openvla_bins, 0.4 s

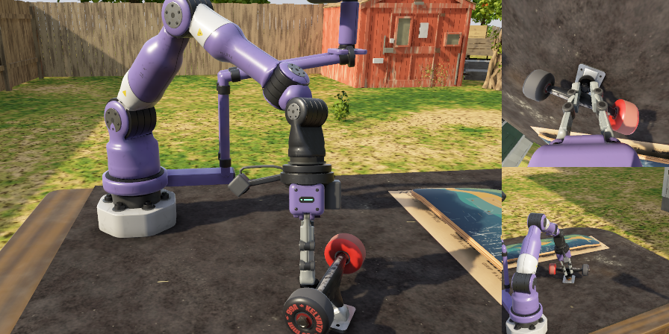R 75 137 599, 1 100 6, 14 -6 99, 16. Camera 371, 0 -95 -30

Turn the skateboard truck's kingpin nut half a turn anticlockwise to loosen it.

128 126 127 128 128 128 95
